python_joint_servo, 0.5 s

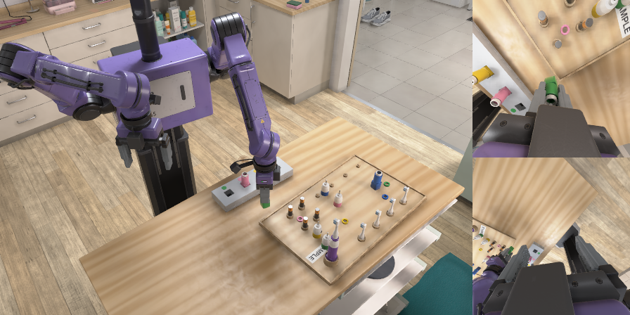R joints 152 28 46 94 109 104 -137, 475 -159 366, 0 0 -100, -57 -82 0, 94. L joints 141 -12 5 100 21 -46 75, 510 160 107, 1 0 -100, 85 -53 1, 24. Torso joints 787. Base. Camera 1244 -270 1004, -69 32 -65, 46 89 -5
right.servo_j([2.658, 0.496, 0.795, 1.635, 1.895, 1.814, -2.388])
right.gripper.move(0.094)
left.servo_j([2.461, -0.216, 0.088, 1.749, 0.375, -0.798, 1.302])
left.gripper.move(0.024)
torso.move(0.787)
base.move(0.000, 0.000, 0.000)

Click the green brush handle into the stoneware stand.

right.servo_j([2.656, 0.495, 0.795, 1.634, 1.894, 1.812, -2.387])
left.servo_j([2.685, -0.230, 0.375, 2.152, 0.209, -0.555, 1.724])
left.gripper.move(0.000)
